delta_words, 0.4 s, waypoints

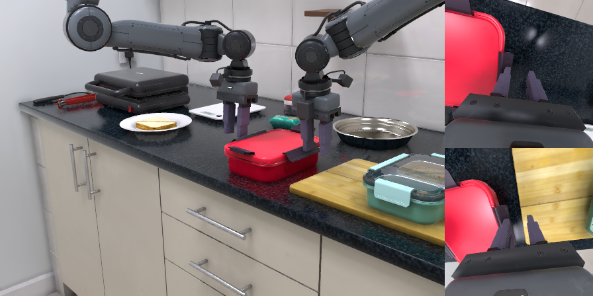R 199 350 1085, 7 100 6, 69 0 -73, 35. L 23 349 1233, -6 100 -6, -69 0 73, 35. Base. Camera 1284, -1 31 95, 100 3 0

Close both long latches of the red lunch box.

R left 5 down 13 away 5 tipaway 0 open 1 L right 5 down 14 near 5 tipaway 0 open 1 B500500500
